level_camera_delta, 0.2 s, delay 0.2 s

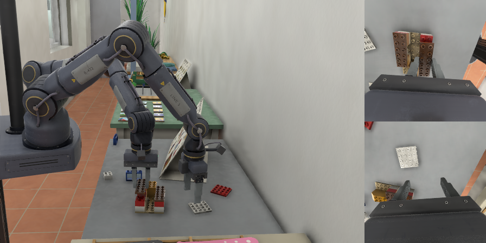R 55 522 959, 0 100 0, 34 0 -94, 78. L -118 542 1041, 0 100 0, -100 0 -3, 31. Base. Camera 619, 1 29 96, 100 -4 0

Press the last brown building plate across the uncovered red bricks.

R500500500500500500500 L502504488499502500469 B500500500
